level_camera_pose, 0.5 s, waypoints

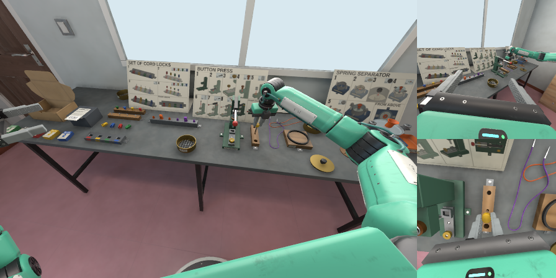R 254 493 615, -3 99 15, 99 1 10, 20. L -483 258 348, 76 7 64, 64 7 -76, 110. Camera 587, 0 70 71, 100 0 0
R564623404497599515599501510020 L379565337576507564564507424110

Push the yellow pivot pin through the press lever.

R564613405468593518595531509000
